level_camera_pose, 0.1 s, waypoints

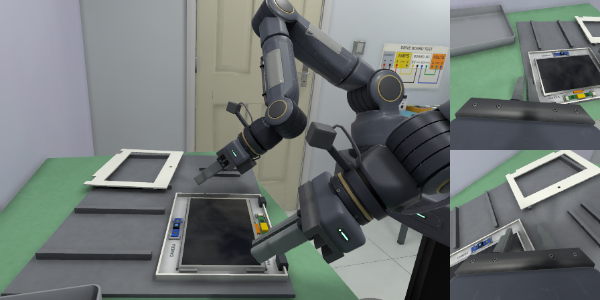R -33 276 648, -73 66 15, 33 15 93, 53. L 60 243 337, -73 67 14, 18 -1 98, 6. Camera 341, 1 31 95, 100 -4 0
R492569412427566515533515593053 L515561334427567514518499598006

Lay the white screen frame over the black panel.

R487569417433567532553512584053 L516560332427567515519500598000
